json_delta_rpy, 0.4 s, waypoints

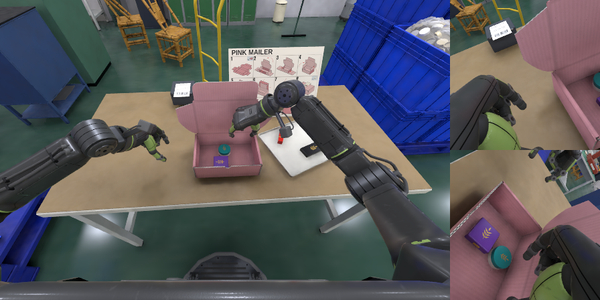R 531 -62 927, 26 2 -97, -5 100 1, 36, tips 15 11 124, 15 81 125, 6 44 74, -10 40 66, -21 39 60. L 457 200 936, 2 -35 -94, -100 -6 0, 37, tips 15 -11 124, 15 -83 125, 6 -44 75, -10 -40 66, -22 -39 59. Base. Head 0 52. Camera 98 1 1394, 61 0 -79, 0 -100 0

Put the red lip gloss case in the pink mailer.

{"right": {"position": {"x": -13.3, "y": -98.0, "z": 1.4}, "rotation": {"roll": 0.2, "pitch": 0.6, "yaw": -0.7}, "grip": 0.36, "thumb": {"thumb_x": 0.0, "thumb_y": 2.0, "thumb_z": 0.0}, "index": {"index_x": 0.0, "index_y": -0.6, "index_z": 0.0}, "middle": {"middle_x": 0.0, "middle_y": -0.1, "middle_z": -0.4}, "ring": {"ring_x": -0.1, "ring_y": 0.0, "ring_z": 0.0}, "little": {"little_x": 0.3, "little_y": 0.0, "little_z": -0.3}}, "left": {"position": {"x": 0.2, "y": 0.5, "z": -0.1}, "rotation": {"roll": 0.1, "pitch": 0.0, "yaw": 0.0}, "grip": 0.40, "thumb": {"thumb_x": 0.2, "thumb_y": 0.8, "thumb_z": -0.1}, "index": {"index_x": 0.2, "index_y": -0.6, "index_z": 0.0}, "middle": {"middle_x": 0.3, "middle_y": 0.0, "middle_z": -0.3}, "ring": {"ring_x": -0.1, "ring_y": -0.2, "ring_z": -0.3}, "little": {"little_x": 0.2, "little_y": 0.0, "little_z": 0.0}}, "base": {"forward": -0.1, "left": 0.2, "turn_left": 0.0}, "head": {"pan": 0.1, "tilt": 0.0}}
